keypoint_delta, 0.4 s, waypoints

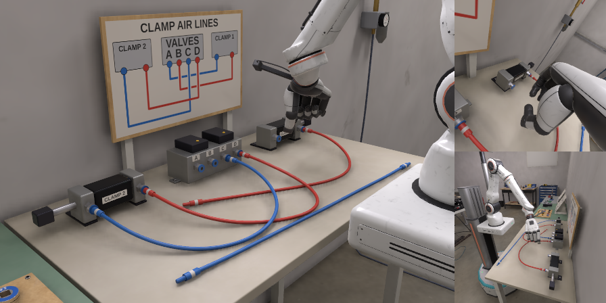R 181 364 1189, -11 97 22, 41 -16 90, 10, tips 24 44 155, 25 90 157, 9 62 105, -14 57 94, -31 56 84. Base. Camera 473, 0 34 94, 100 1 0

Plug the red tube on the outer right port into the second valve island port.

R414509394497500486477500491t500499499i500500500m500500500r500500500l500500500 B500500500
